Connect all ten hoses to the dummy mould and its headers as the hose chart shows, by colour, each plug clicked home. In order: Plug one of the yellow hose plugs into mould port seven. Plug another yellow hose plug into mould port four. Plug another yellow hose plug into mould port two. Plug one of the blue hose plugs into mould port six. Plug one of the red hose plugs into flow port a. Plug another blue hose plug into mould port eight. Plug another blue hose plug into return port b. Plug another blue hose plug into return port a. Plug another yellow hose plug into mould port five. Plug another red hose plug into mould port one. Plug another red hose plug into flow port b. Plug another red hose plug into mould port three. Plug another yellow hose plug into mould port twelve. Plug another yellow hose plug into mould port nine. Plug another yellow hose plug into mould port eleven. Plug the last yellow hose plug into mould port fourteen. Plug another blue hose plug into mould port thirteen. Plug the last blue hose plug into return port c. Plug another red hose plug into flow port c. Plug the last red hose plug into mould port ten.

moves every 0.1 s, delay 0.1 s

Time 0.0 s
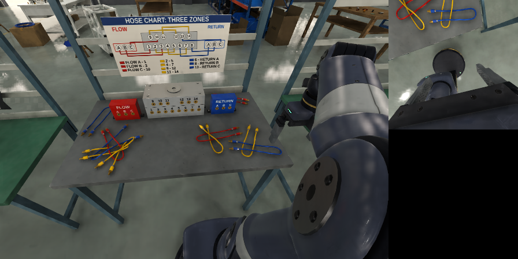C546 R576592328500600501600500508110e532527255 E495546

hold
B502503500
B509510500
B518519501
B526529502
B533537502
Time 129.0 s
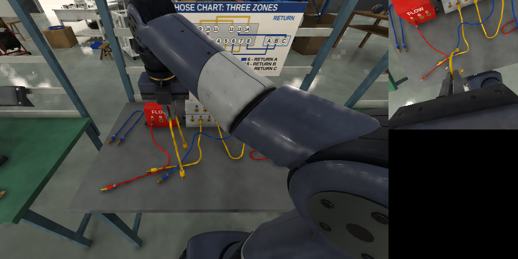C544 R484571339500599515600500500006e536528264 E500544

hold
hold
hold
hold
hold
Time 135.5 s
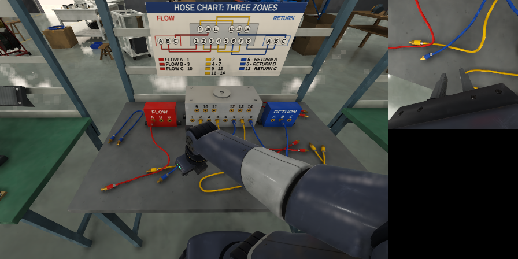C544 R495625329480596522574500567032e544528252 E500544

R480499504503464504500
R480499504502465505500
R480499503502464505500
R480499503501464505500
R481499502501465505500
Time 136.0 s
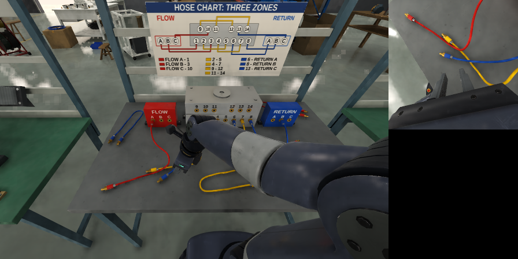C544 R484624331463593506517501599032e539528262 E500544

R482501501500465506500
R483503501499465506500
R483506502499465505500
R484509502499466505500
R487510500498471504500
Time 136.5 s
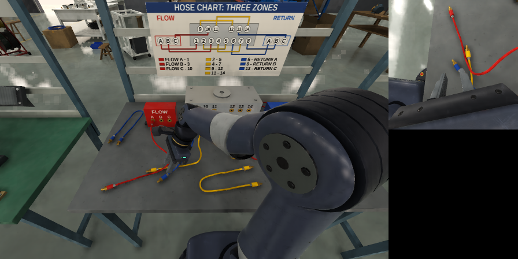C544 R474627332459589479454500589032e530530279 E500544

R490510500498476503500
R493509500498481503500
R495507500499486502500
R498503500500493501500
R500500500500498500500
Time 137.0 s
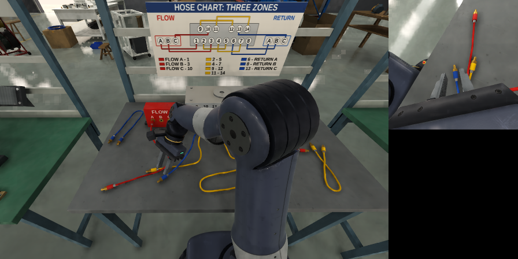C544 R470631332465587464428500570032e524534290 E500544

hold
hold
hold
R500508499503504498500
R500517498506508495500
R500524498506509494500
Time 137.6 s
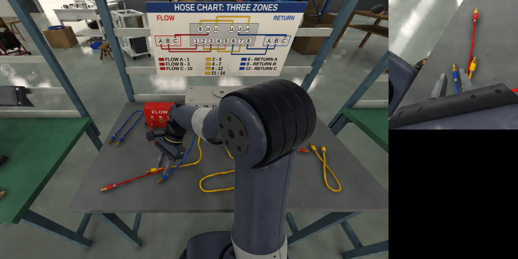C544 R470634332466588468431500572032e523534289 E500544

R500527498505508494500
R500523499503505496500
R501514499
R502507500
hold
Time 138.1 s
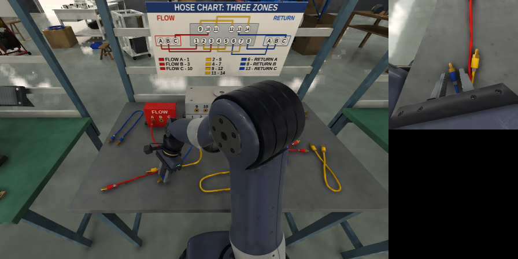C544 R470645331470592476438500579032e521535290 E500544

hold
R500499500500500500468
hold
hold
hold
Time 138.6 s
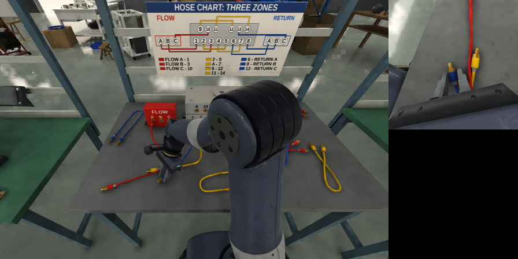C544 R469645332470592476438500579015e521535291 E500544

hold
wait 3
R502487500500501501500
R505473500500503501500
R513460502500509500500
R521452505500516500500
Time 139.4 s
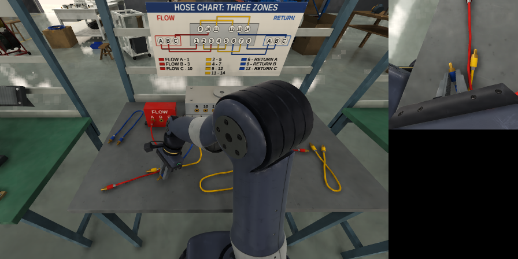C544 R471638332468592477441500581015e526532284 E500544

R530451507499522501500
R537453509499527501500
R541457510499530501500
R543460511500530501500
R547468513500528501500
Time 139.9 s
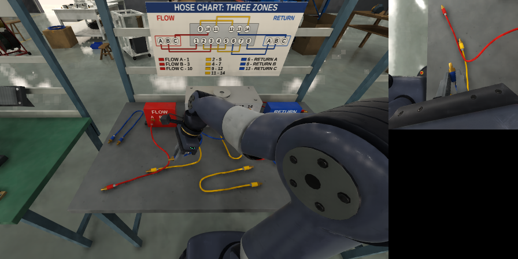C544 R489612337459591494484500599015e538528263 E500544

R553474515500526501500
R555483516500522501500
R558490517500520500500
R559496517500518500500
R560498518500516500500
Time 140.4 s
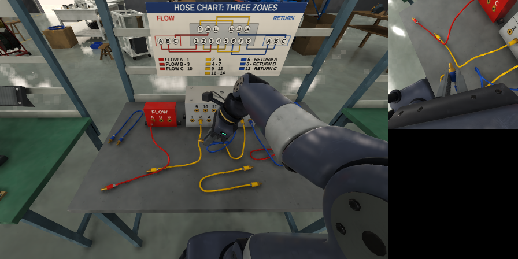C544 R518602345458590512527500596015e539528256 E500544

R559499517500515500500
R560499517500516500500
R560499517501516500500
R560499518501516500500
R560500519501516500500
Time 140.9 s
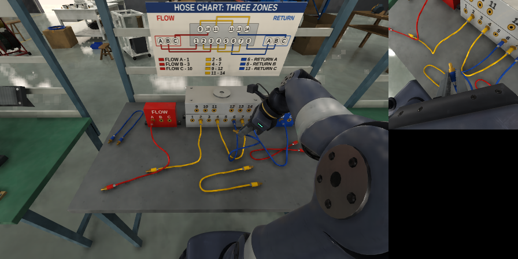C544 R550601353462589524554500584015e541528264 E500544

R560502520500518500500
R558507524500520499500
R555513529501522499500
R551521533502525500500
R547527536502528500500
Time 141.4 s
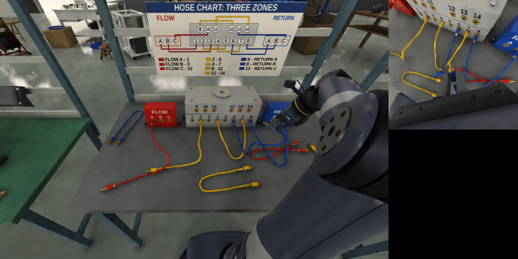C544 R581604366473589537581500559015e552530278 E500544

R542531538501528500500
R539534539501528499500
R536536539502526499500
R530535537502522499500
R521533532501516499500
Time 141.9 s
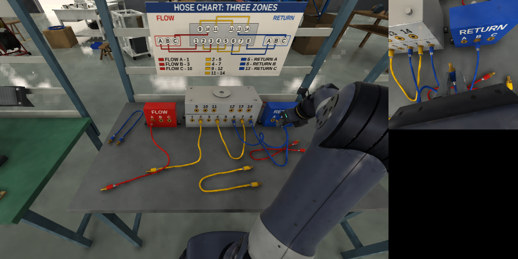C544 R602621385493588548599500513015e563538294 E500544

R513530527501511499500
R507524520
R502519515
R500510508
hold
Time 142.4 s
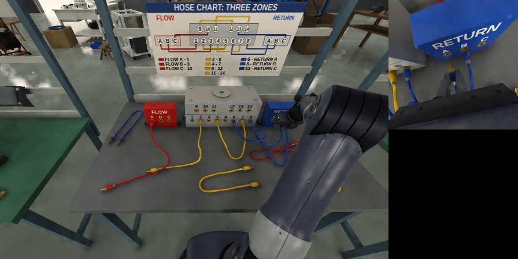C544 R608634397500587549600500500015e567544304 E500544

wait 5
R499499499
hold
R499499499
hold
hold
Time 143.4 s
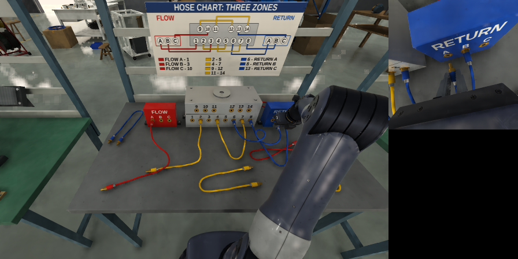C544 R607634397500587549600500500015e567544304 E500544

R499500505500501500500
R499501511
R499501512
R500500510
R500498509
R500499507
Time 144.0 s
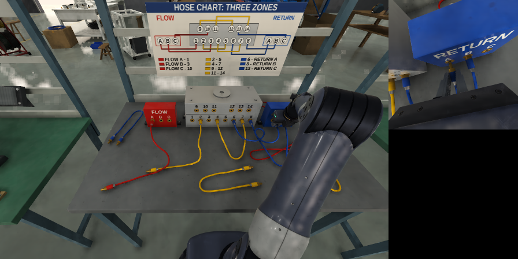C544 R607635402501587549600500499015e567547308 E500544

R500499504
R500499502501500500500
R500499502
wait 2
R500499506
R500499510
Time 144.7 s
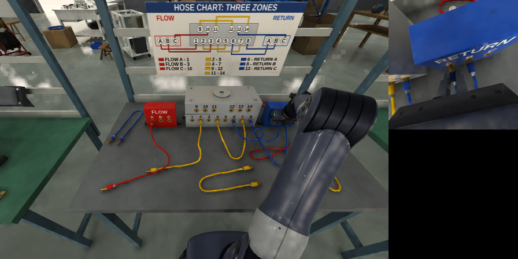C544 R607635404500588548600500499015e568548309 E500544

R500499511
R500499512
R500499512
R500499507
R500499503
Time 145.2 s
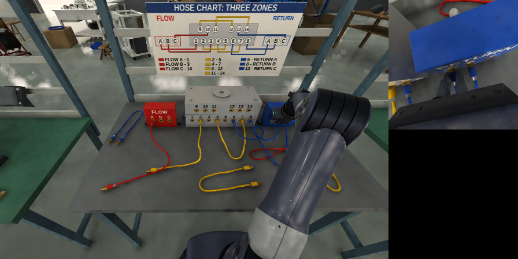C544 R607635406500588547600500500015e568549311 E500544

R500499499
R500499497
R500499496
hold
hold
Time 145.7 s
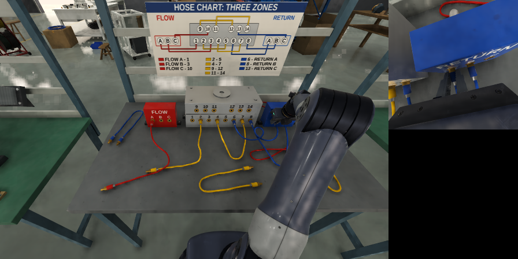C544 R607635405501587549600500499015e568548309 E500544

R500499499
R500499499500500500500
hold
hold
R500499498500500500511
